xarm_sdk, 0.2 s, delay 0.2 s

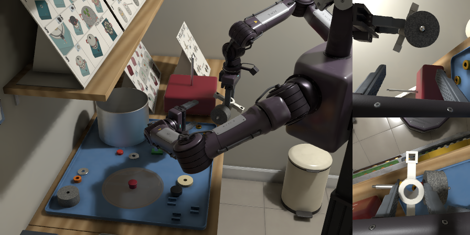R 435 2 187, 0 0 -100, -37 93 0, 41. L 500 135 155, 1 -100 0, 0 0 -100, 84. Base. Camera -431 1205 1008, 59 -61 -52, -72 -69 1
right.set_servo_cartesian([435.4, 2.5, 187.0, 179.9, 0.2, -158.2])
right.set_gripper_position(319)
left.set_servo_cartesian([499.6, 135.3, 154.7, -90.3, 0.0, -179.6])
left.set_gripper_position(647)
base.move(0.0, 0.0, 0.0)

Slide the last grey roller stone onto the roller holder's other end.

right.set_servo_cartesian([438.3, 2.8, 187.6, 179.6, 0.3, -158.3])
right.set_gripper_position(243)
left.set_servo_cartesian([502.2, 135.4, 153.4, -90.3, -0.1, -179.5])
base.move(54.7, -6.6, 6.5)
